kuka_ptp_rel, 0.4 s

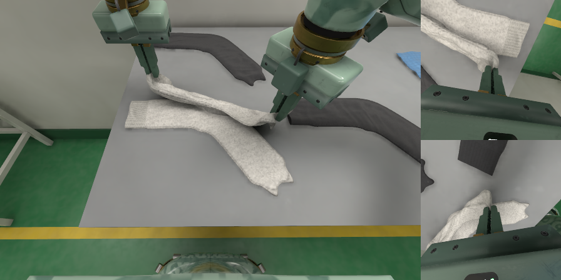R joints 113 37 -71 124 -127 133 93, 460 -128 222, -1 2 -100, -80 -60 -1, 4. L joints 131 31 -98 96 141 -109 99, 577 128 221, 0 0 -100, 1 100 0, 3. Torso joints 99. Base. Head 0 60. Camera 257 0 471, 50 0 -87, 0 -100 0

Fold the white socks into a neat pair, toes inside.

R: PTP_REL {A1 -1.03, A2 -0.53, A3 0.20, A4 1.57, A5 -0.37, A6 -0.24, A7 2.03}
R: GRIP(1.6)
L: PTP_REL {A1 -1.15, A2 1.54, A3 0.99, A4 2.48, A5 -0.94, A6 -0.33, A7 1.35}
L: GRIP(0.0)
